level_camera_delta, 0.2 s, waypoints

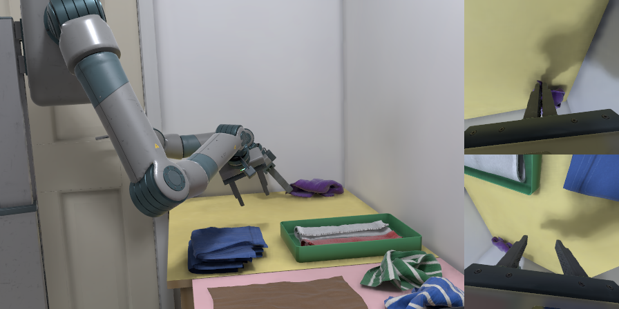R 45 397 1546, 23 77 59, -94 34 -9, 70. L 184 470 1914, 63 77 12, -13 -5 99, 5. Base. Camera 1267, -1 17 99, 100 5 0

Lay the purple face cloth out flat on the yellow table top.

R500500500 L486469475508511501501 B500500500
